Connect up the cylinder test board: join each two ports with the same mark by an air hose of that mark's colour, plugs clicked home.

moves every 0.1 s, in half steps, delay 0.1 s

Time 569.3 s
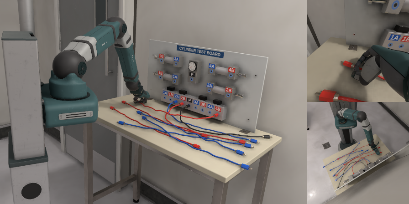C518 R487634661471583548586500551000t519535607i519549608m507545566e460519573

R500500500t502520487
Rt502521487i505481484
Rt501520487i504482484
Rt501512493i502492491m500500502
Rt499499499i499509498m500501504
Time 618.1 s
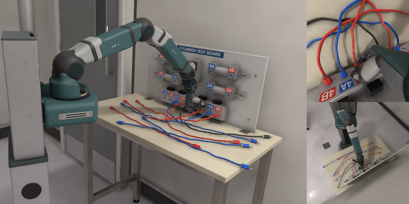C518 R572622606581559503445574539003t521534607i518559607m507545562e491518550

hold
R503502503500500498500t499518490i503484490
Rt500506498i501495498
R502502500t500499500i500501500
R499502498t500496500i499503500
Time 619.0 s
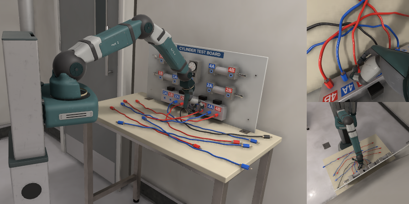C518 R570623605582558503446574541008t521531607i518562607m507545562e490515549

R488502489t498500499m500499506
hold
R500500498500500500500t498500500m500500506
Rm500500506
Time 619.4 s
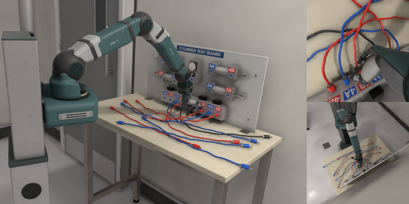C518 R567623602582557503447573543008t519531606i518563607m507544568e489512548

Rt498505500i500496500m500499506
Rt499505500
Ri500496501
Ri500495500
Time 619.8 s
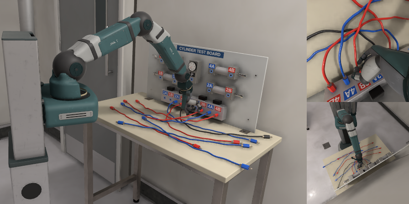C518 R567623602582557503447573543003t517534606i518561607m507543574e489512548

Rt500501500
Rt500501500i501495500
Rt500497500i500495500
Ri500495500
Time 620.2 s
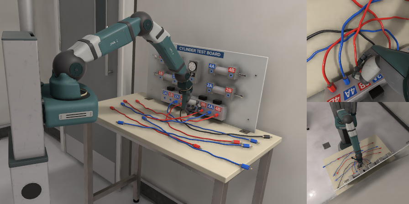C518 R567623602582557503447573543000t517536607i519555608m507543574e489512548

Ri501495499
Ri501495499
Ri500499500
Rt501510495i502492494m500500499
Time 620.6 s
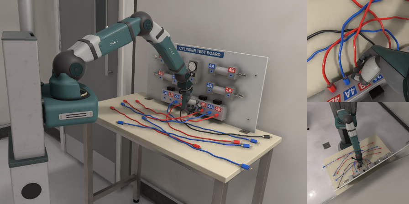C518 R567623602582557503447573543000t518533607i519551608m507543574e489512548

Rt502520489i503484487m500500497
Rt503526484i505479482
Rm500500497
R503500505m500500497
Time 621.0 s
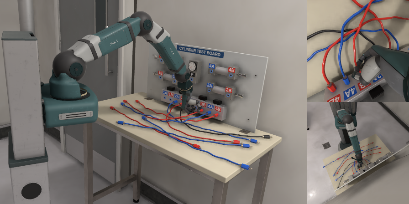C518 R567623602582557503448573543000t518535606i519551608m507543571e489512548

R506498508t503525483i505478481m500500497
R508498510m500500497
R511498513m500500497
R515500516m500500497
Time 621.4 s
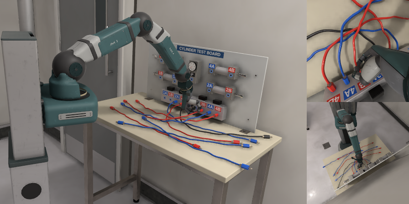C518 R567623602582557503447573543000t518535606i519551608m507543568e489513549

R518500517m500500497
R520500519t503524484m500500497
R518500519m500501498
R519498521m500501498
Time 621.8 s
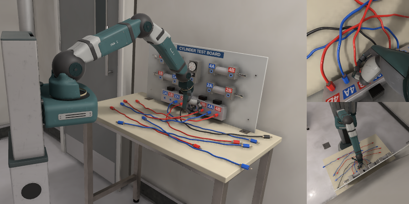C518 R568623603582558503447573543000t518535606i519551607m507544564e490514549

R523498524m500501499
R523498524
R519498523i505478483
R509498515
